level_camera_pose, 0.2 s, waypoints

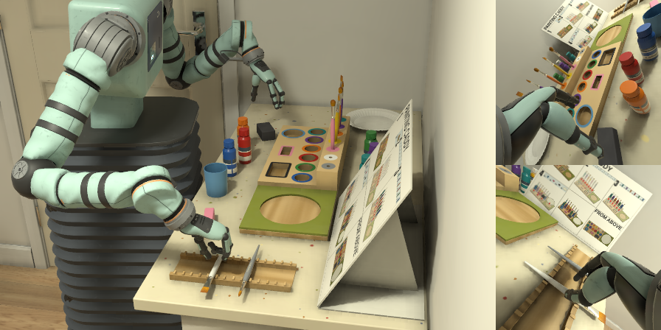R -88 732 1098, 5 97 23, 98 0 -22, 10, tips 13 23 105, 13 56 105, 6 37 62. L 27 660 1759, 0 100 0, -74 0 68, 80, tips 12 7 104, 18 -85 105, 3 -85 105. Base. Camera 780, -2 44 90, 100 3 0
R478683524505597523598500478010t500500500i500500500m500500500 L507665690500600500426500568080t500500500i500500500m500500500 B500500500

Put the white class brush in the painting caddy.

R478687525505597523598500478009t500501500i500498500 L507665690500600500426500568079
